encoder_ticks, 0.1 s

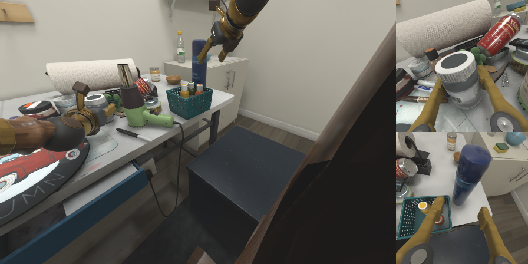R joints 161 45 -20 121 20 28 129, 471 -506 190, 69 -28 -67, -38 -93 1, 72. L joints 72 -13 54 40 -28 30 140, 669 -151 44, 83 -52 -21, -53 -85 0, 59. Torso joints 333. Camera 145 -66 254, 53 -61 -59, -75 -67 1
3878,2555,1825,3425,2271,2365,3516,72,2872,1904,2665,2504,1725,2392,3643,59,333

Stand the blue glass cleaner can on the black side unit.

3878,2554,1825,3425,2272,2364,3517,72,2869,1905,2666,2502,1717,2392,3652,51,333
